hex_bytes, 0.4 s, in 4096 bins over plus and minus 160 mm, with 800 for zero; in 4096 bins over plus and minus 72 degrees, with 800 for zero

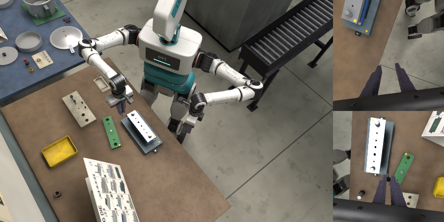R -152 1250 741, 0 100 0, -80 0 -60, 12. L 217 1271 668, 0 100 0, 40 0 92, 40. Base. Camera 1453, 6 86 51, 100 -7 0

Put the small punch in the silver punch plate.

BDD5C48197F67F3802FFF800800800800800800AFA800800800
